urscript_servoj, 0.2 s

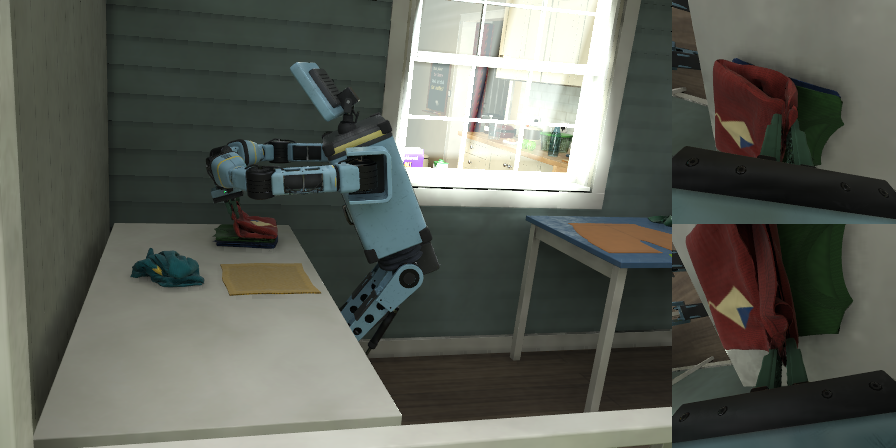R joints 109 26 -84 78 101 -100 -42, 518 -134 917, -33 8 -94, 94 11 -32, 8. L joints 109 12 -84 73 101 -95 -23, 506 16 917, -31 -12 -95, 95 8 -32, 8. Torso joints 413. Base. Camera 232 2299 1514, -5 -97 -26, -100 3 8
servoj([1.8963, 0.4567, -1.4615, 1.3636, 1.7587, -1.7405, -0.7340]) # right
rq_move(237) # right
servoj([1.8956, 0.2067, -1.4638, 1.2660, 1.7559, -1.6594, -0.4023]) # left
rq_move(235) # left
set_torso([0.413])
set_base([0.000, 0.000, 0.0000])

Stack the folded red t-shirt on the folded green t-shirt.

servoj([1.8737, 0.3774, -1.4742, 1.1833, 1.7758, -1.7874, -0.8288]) # right
rq_move(245) # right
servoj([1.8670, 0.1459, -1.4649, 1.0910, 1.7807, -1.7018, -0.5058]) # left
rq_move(244) # left
